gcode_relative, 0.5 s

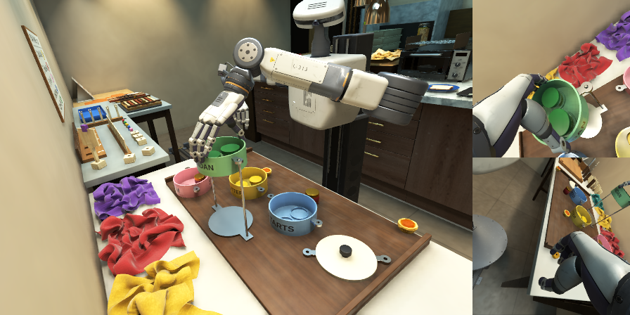R 330 -186 108, 0 -1 -100, 9 100 -1, 34, tips 15 13 124, 15 81 126, 6 43 74, -10 40 66, -21 39 60. L 610 315 243, 0 0 -100, -98 -19 0, 96, tips 15 23 118, 21 -115 119, 4 -115 121, -13 -110 120, -29 -106 101. Base. Camera 768 867 488, -31 -85 -43, -92 38 -10

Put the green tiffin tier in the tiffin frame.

T1 G91 G1 X0.0 Y0.0 Z0.0 A0.0 B0.0 C0.0 S34.6
T2 G91 G1 X-0.8 Y-0.1 Z-7.8
